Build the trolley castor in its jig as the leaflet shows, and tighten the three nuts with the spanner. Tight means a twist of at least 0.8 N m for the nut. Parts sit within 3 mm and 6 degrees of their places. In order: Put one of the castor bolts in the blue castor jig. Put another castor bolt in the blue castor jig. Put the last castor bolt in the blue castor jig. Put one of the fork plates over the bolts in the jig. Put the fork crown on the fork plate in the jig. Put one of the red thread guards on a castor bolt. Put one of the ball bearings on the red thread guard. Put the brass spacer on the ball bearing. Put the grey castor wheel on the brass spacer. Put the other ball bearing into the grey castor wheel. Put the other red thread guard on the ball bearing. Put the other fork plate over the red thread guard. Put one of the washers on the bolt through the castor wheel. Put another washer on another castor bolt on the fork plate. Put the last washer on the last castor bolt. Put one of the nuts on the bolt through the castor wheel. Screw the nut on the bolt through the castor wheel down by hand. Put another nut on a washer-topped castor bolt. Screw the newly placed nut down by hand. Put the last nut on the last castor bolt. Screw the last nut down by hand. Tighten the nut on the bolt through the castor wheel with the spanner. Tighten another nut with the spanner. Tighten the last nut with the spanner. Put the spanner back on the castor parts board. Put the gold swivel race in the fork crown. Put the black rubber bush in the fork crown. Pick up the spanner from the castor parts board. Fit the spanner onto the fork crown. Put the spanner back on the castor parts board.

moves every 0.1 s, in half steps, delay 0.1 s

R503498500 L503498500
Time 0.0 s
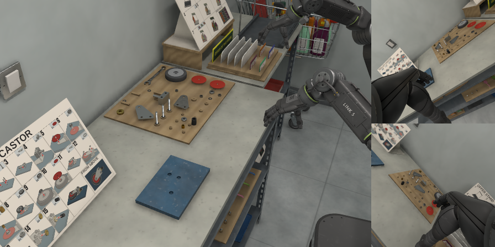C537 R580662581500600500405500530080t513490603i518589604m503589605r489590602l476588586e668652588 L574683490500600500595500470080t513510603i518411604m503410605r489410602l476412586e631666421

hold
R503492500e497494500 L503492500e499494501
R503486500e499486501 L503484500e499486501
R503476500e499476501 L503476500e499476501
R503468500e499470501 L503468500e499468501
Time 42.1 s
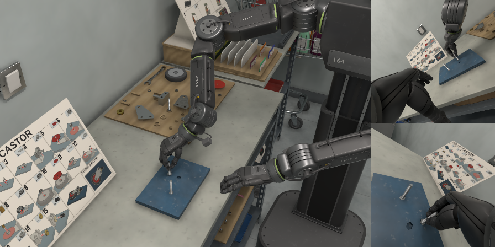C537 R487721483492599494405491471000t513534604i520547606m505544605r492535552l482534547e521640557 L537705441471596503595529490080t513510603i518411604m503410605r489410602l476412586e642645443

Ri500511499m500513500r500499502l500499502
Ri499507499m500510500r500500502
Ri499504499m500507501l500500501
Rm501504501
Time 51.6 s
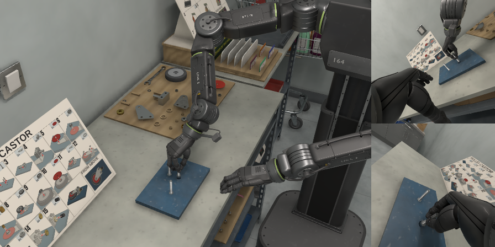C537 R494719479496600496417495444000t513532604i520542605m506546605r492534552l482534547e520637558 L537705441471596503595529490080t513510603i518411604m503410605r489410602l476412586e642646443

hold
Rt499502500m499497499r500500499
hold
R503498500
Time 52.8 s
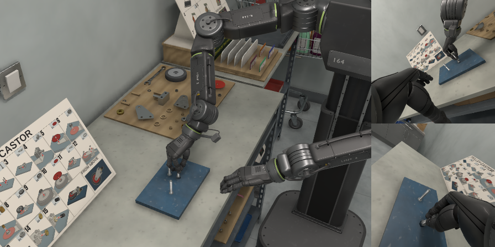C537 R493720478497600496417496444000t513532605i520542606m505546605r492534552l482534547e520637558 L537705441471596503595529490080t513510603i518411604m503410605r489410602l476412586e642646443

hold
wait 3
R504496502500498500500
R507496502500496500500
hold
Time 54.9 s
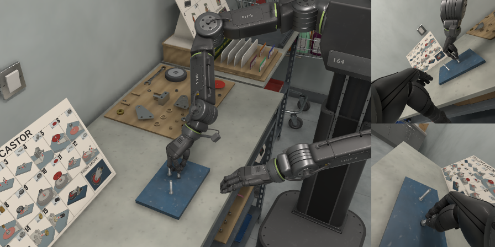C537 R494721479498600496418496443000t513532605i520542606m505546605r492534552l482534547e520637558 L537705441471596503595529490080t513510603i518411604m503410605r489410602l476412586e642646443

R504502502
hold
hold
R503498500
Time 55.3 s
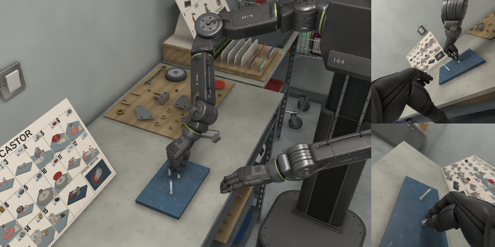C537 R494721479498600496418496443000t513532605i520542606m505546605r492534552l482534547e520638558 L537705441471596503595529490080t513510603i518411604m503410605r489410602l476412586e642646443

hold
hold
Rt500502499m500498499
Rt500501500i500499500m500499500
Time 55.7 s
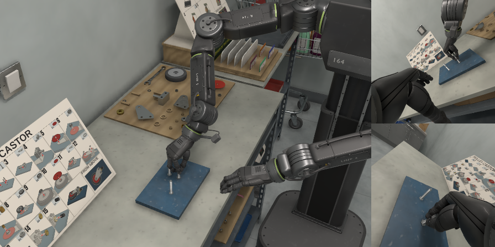C537 R494721479498600496418496443000t513532605i520542606m505546605r492534552l482534547e520638558 L537705441471596503595529490080t513510603i518411604m503410605r489410602l476412586e642646443

Rt500499500i500501500m500501500
Rt500498500i500502500m500502500
Rt500498500i501506502m500503500
Rt500497500i501506501m500503500
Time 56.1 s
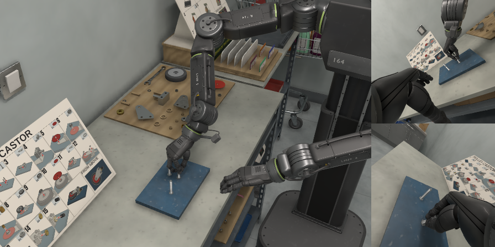C537 R494721479498600496418496443002t512530605i519541605m505547606r492534552l482534547e520638558 L537705441471596503595529490080t513510603i518411604m503410605r489410602l476412586e642646443

Rt500492500i500513501m500508500r500500501l500500501
Rt500491500i500514500m500509500r500500502
Rt500494500i500512500l500500501
Ri500506499m501503500r500500502l500500501
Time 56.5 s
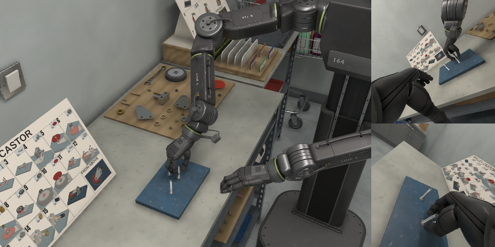C537 R494721479498600496418496443020t512522605i520554606m505556606r492534553l482534548e520638558 L537705441471596503595529490080t513510603i518411604m503410605r489410602l476412586e642646443

Rl500500501
Ri500500499l500500501
Rr500500501
hold
hold
Rl500499501
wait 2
R503480500e499488501
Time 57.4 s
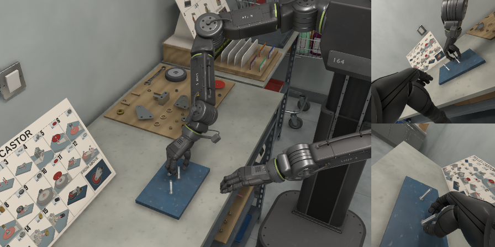C537 R494721479498600496418496443024t512521605i520558605m506558606r492534555l482533550e520638558 L537705441471596503595529490080t513510603i518411604m503410605r489410602l476412586e642646443

R503462500e497478505
R503438503499502501500
R503428516499504501500
R506442556499512499500
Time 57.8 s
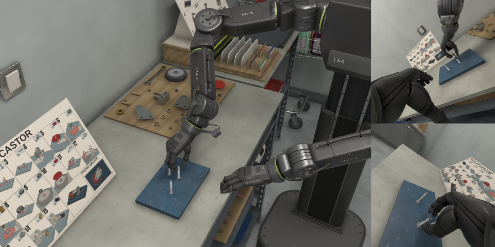C537 R494714479497600496418496444024t512521605i520558605m506558606r492534555l482533550e520635559 L537705441471596503595529490080t513510603i518411604m503410605r489410602l476412586e642645443

R509468598499520499500
R509494628499524499500
R508508639499526499500
R507512644499528499500
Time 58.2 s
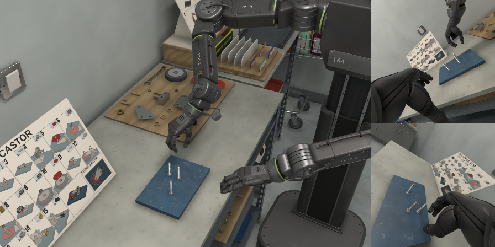C537 R495709495497600495412495453024t512521605i520558605m506558606r492534555l482533550e521631573 L537705441471596503595529489080t513510603i518411604m503410605r489410602l476412586e642646443

R508514645500528500500
R508514645500528500500
R509512647499528499500
R508512648499528499500e550472584 Le497504503
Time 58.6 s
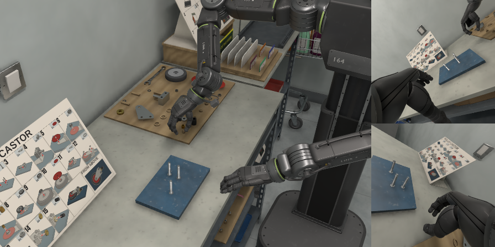C537 R495712521497600494405495469024t512521605i520558605m506558606r492534555l482533550e526627591 L537705441471596503595529490080t513510603i518411604m503410605r489410602l476412586e642646443

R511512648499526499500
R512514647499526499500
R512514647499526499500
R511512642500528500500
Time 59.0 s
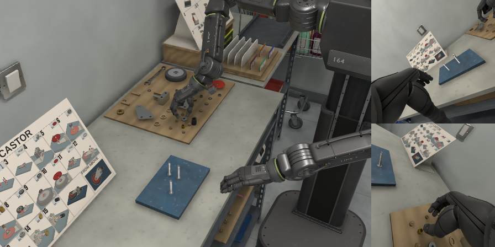C537 R496714547496600494401496485024t512521605i520558605m506558606r492534555l482533550e536622606 L537704441471596503595529489080t513510603i518411604m503410605r489410602l476412586e642646443

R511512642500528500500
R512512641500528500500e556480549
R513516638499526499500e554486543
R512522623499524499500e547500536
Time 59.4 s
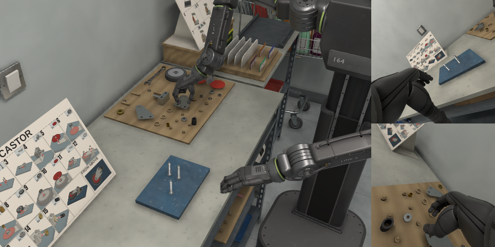C537 R497717572496600494400496502024t512521605i520558605m506558606r492534555l482533550e546617616 L537705441471596503595529490080t513510603i518411604m503410605r489410602l476412586e642646443

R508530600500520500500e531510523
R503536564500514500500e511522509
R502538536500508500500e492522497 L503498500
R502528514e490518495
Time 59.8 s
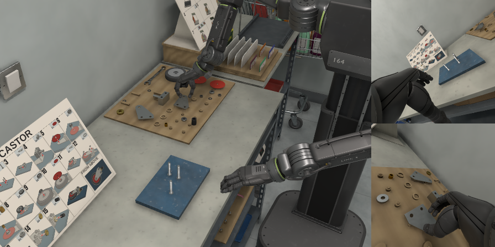C537 R498722588495600493401496513024t512521605i520558605m506558606r492534555l482533550e552618621 L537704441471596503595529490080t513510603i518411604m503410605r489410602l476412586e642646443

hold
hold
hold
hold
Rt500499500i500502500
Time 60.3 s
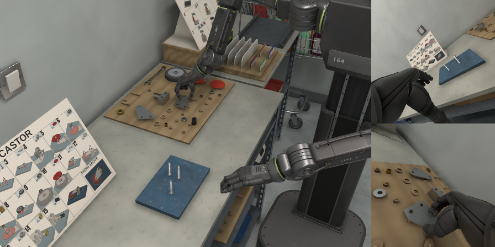C537 R498725589495600493401496514024t512521605i520558605m506558606r492534555l482533550e552620620 L537704441471596503595529490080t513510603i518411604m503410605r489410602l476412586e642646443

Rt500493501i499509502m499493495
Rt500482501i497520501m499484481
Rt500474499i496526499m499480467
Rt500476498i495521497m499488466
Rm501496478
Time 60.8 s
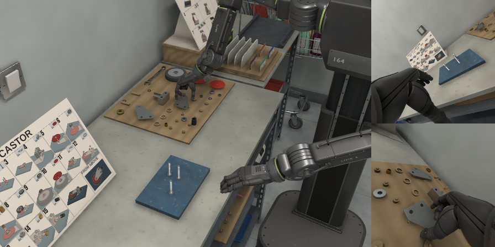C537 R498725589495600493401496514042t512504606i517578607m504540585r492534555l482533550e551620620 L537704441471596503595529490080t513510603i518411604m503410605r489410602l476412586e642646443

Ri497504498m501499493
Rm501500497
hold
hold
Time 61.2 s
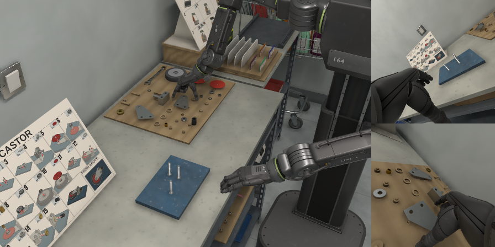C537 R498725589495600493401496514060t512490603i513589604m505536564r492534555l482533550e551620620 L537704441471596503595529490080t513510603i518411604m503410605r489410602l476412586e642646443

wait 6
R499502501t500504501i500496501
R496506504t501509500i500489498
R494510505500502500500t501513495i500483490
R494510505t500513489i500492495
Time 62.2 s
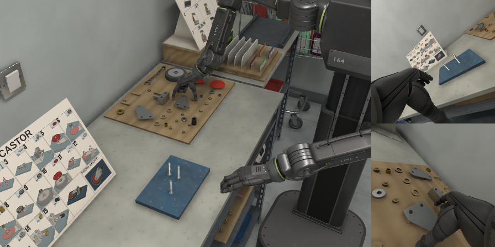C537 R498726589495600493401496514053t513494604i513583604m505537563r492534555l482533550e551620620 L537704441471596503595529490080t513510603i518411604m503410605r489410602l476412586e642646443

R493510507t500504494i500497494
R493510507t499503495i500499498
R497514505t500504501i501494498m500500499
R500520503t500502498i500499498m500500499
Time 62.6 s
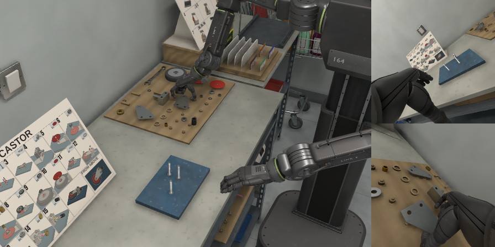C537 R496728590496600493401497515037t513505596i513573596m505537563r492534555l482533550e550622619 L537704441471596503595529490080t513510603i518411604m503410605r489410602l476412586e642646443

R503522500t500503500i500497500
R503520500501500501500t500507499i500494499m500500498r500500498l501500498
R503512500t500499500i500500499m500500501r500499500l501500500
Rt501503501i500498499m500500499r500500499l500500499
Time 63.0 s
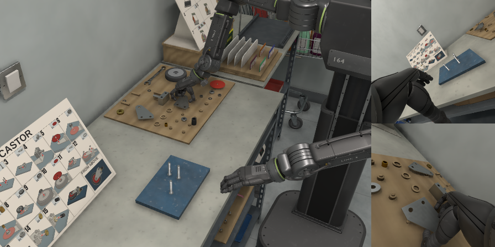C537 R496731590495600493401496515031t512508594i513568595m505537561r492534555l482533549e548625618 L537704441471596503595529490080t513510603i518411604m503410605r489410602l476412586e642646443

Rt501497499i500505500m500500501r500500501l500500501
Rm500500501
Rt502496499
Rt501500499i500498497
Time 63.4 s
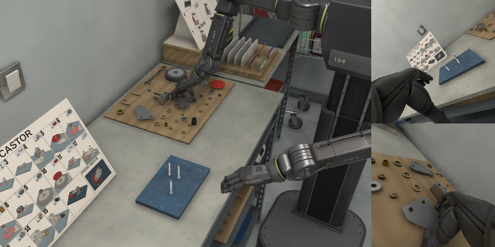C537 R496732591496600494401496515033t513508592i513571594m505536562r492534555l482533550e548625617 L537704441471596503595529490080t513510603i518411604m503410605r489410602l476412586e642646443

R503502500t501505499i500496497
Rt500506499i500496498
Ri500496500
Rt500501500i500499500
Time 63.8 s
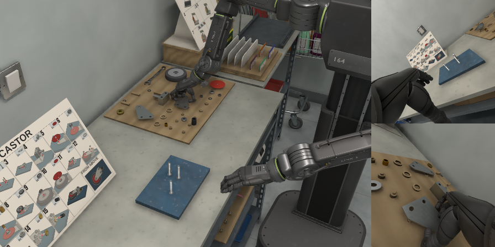C537 R496732591495600494401496514029t513511591i513568591m505536562r492534555l482533550e548625617 L537704441471596503595529490080t513510603i518411604m503410605r489410602l476412586e642646443

R501500501t500504499i500497499m500500499
Rt501507499i501493498m500500497r500500498l500500498
Rt501509499i502491498l501500498
Ri501491498m500500497r500500497l501500498
Rt501509499m500500497l501500498
Rt500506500i500495500r500500498l500500498
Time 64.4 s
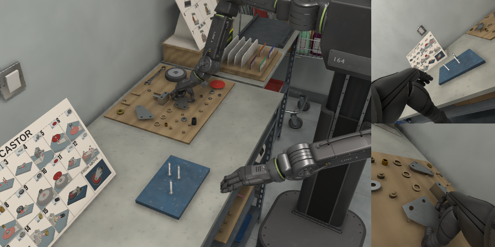C537 R496732591495600494401496515025t513513590i513566591m505537559r492534553l483533548e548625617 L537704441471596503595529490080t513510603i518411604m503410605r489410602l476412586e642646443

Rt500504500i500497500m500500497r500500498
hold
hold
Rt501504499m500500501r500501500l500501500
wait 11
R501494499
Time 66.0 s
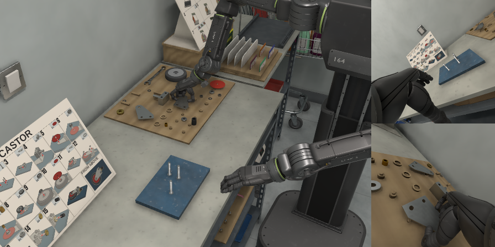C537 R496732591495600494401496515025t513514590i513566591m505537557r492535551l482534546e548625618 L537704441471596503595529490080t513510603i518411604m503410605r489410602l476412586e642646443

R501484499
R503472500500492500500
R504464499500482500500i500495499
R512466492500466500500t501504500i501494499
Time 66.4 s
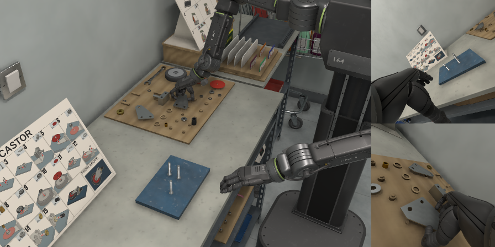C537 R495730590495600494401496512025t513514590i513566591m505537557r492535551l482534546e549624618 L537705441471596503595529490080t513510603i518411604m503410605r489410602l476412586e642646443

R517472483500452500500t500505499m500500499r499501499l500500499
R521480476500442500500t500507499i501493498r499501498
R523486469501438499500
R525490468501438499500t501508499i501491498m500501498r500500498l500501499
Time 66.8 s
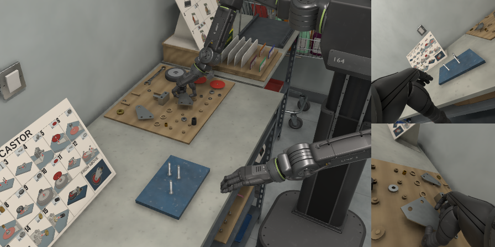C537 R498725587497600493402496483024t513514590i513566592m505537556r491535550l482534545e553620621 L537704441471596503595529490080t513510603i518411604m503410605r489410602l476412586e642646443

R526494466500438500500
R528494468500438500500
R528496468500436500500t501509498i501491497m500500499r500501499l500500499
R528496468500436500500
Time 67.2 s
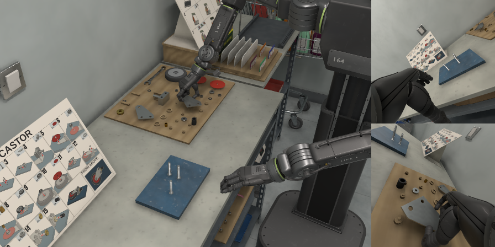C537 R502724581500600494415497448025t513514591i513566592m505538554r491535548l482535544e557622624 L537704441471596503595529490080t513510603i518411604m503410605r489410602l476412586e642646443

R525496468500438500500
R526496469500438500500
R528496468501438501500e503526500
R526496466501436501500e497524497
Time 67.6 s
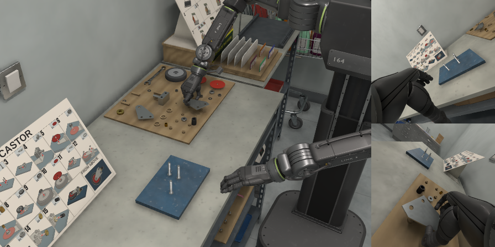C537 R507724576502600495441497419024t513515591i513566592m505537553r491536548l481535543e559625625 L537704441471596503595529490080t513510603i518411604m503410605r489410602l476412586e642646443

R525498465501436501500e486524491
R522496465500438500500e481520487
R522496465500438500500e475516484
R523496466501438499500e469514480
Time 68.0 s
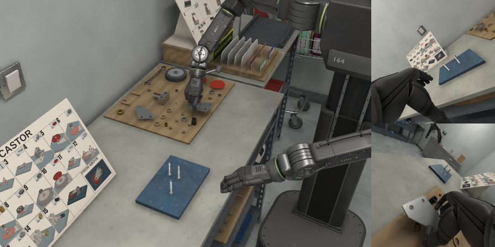C537 R511724570502600497476498403024t513515591i513566592m505537553r491536548l481535543e558629624 L537704441471596503595529490080t513510603i518411604m503410605r489410602l476412586e642646443

R526496466501438501500
R526496466501438501500
R529496466500438500500
R528496465500438500500
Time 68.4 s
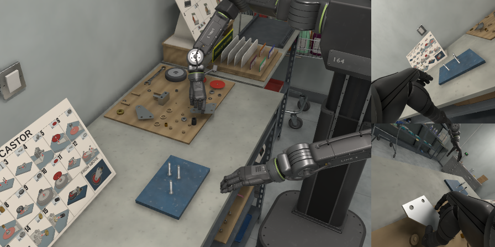C537 R515723563502600499514498401024t513515591i513566592m505537553r491536548l481535543e553631621 L537704441471596503595529490080t513510603i518411604m503410605r489410602l476412586e642646443

R526496466500438500500
R526496466501438501500e443484454
R526496466501438501500e441478448
R529496466500438500500e438478442
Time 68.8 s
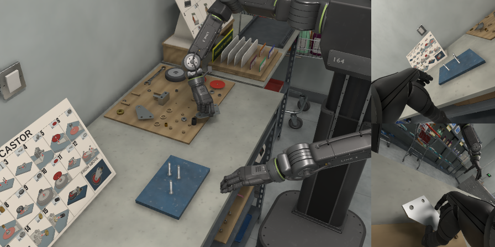C537 R519723557502600500550499413024t513515591i513566592m505537553r491536548l481535543e545630614 L537704441471596503595529490080t513510603i518411604m503410605r489410602l476412586e642646443

R529498466500438500500e447484443
R529498466499438501500e448490442
R526500466499438501500e451492442
R526504466500438500500e456500438
